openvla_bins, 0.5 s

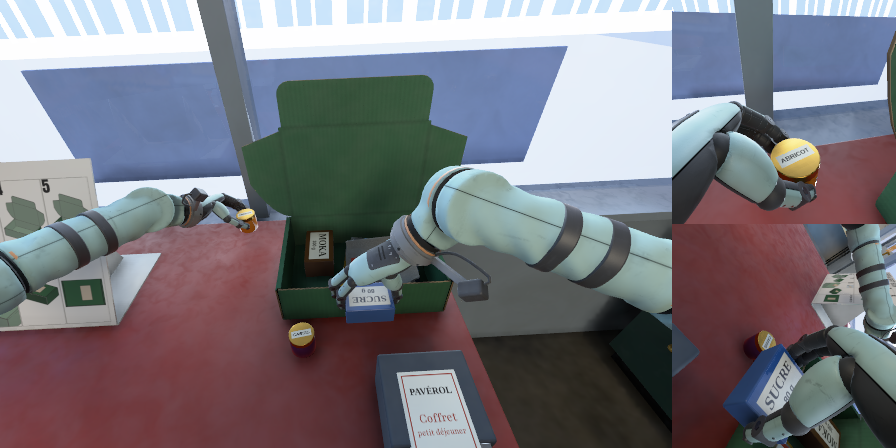R 47 111 442, 3 68 73, -100 4 -1, 66, tips 13 -1 105, 18 77 105, 3 78 106. L -208 -14 685, 74 44 51, 17 61 -78, 34, tips 13 -12 104, 18 -58 105, 3 -59 105. Base. Head 8 24. Camera 1277, -3 -78 -62

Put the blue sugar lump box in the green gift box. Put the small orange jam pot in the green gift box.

149 101 148 131 128 128 161 128 128 128 128 128 128 128 128 128 124 131 93 128 128 128 61 128 128 128 128 128 128 128 128 128 128 128 128 128 128
